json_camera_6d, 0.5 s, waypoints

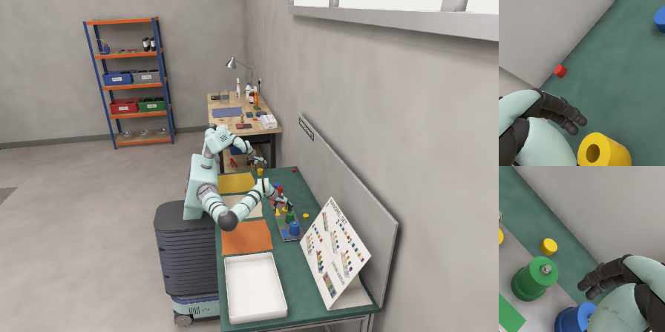R 173 239 1752, 5 89 46, 99 -12 13, 64, tips 13 1 105, 18 78 105, 3 77 105. L 78 19 2357, 5 89 45, -99 9 -8, 60, tips 13 -3 105, 18 -75 105, 3 -75 105. Base. Camera 1131, -4 -89 -45
{"right": {"position": [0.173, 0.239, 1.752], "rotation": [-0.166, -0.445, 0.880, 0.985, -0.116, 0.127], "gripper": 0.064, "thumb": [0.013, 0.001, 0.105], "index": [0.018, 0.078, 0.105], "middle": [0.003, 0.077, 0.105]}, "left": {"position": [0.078, 0.019, 2.357], "rotation": [0.113, 0.441, -0.890, -0.992, 0.093, -0.080], "gripper": 0.060, "thumb": [0.013, -0.003, 0.105], "index": [0.018, -0.075, 0.105], "middle": [0.003, -0.075, 0.105]}, "base": [0.000, 0.000, 0.000]}

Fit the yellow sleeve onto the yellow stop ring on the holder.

{"right": {"position": [0.135, 0.250, 1.711], "rotation": [-0.206, -0.435, 0.877, 0.977, -0.136, 0.162], "gripper": 0.064, "thumb": [0.013, 0.001, 0.105], "index": [0.018, 0.078, 0.105], "middle": [0.003, 0.078, 0.105]}, "left": {"position": [0.079, 0.040, 2.368], "rotation": [0.113, 0.441, -0.891, -0.992, 0.093, -0.080], "gripper": 0.060, "thumb": [0.013, -0.002, 0.105], "index": [0.018, -0.076, 0.105], "middle": [0.003, -0.075, 0.105]}, "base": [0.000, 0.000, 0.000]}
